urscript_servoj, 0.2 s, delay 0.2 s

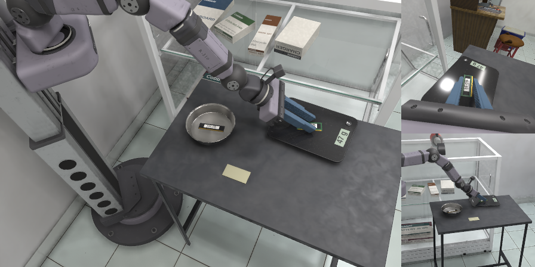R joints 34 77 69 -11 -17 8, 655 -386 35, 67 -39 -63, -50 -86 0, 29. Torso joints 807. Camera 257 -838 787, 10 59 -80, 93 -34 -13
servoj([0.5964, 1.3394, 1.1990, -0.1896, -0.2916, 0.1403])
rq_move(196)
set_torso([0.807])

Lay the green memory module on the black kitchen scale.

rq_move(176)
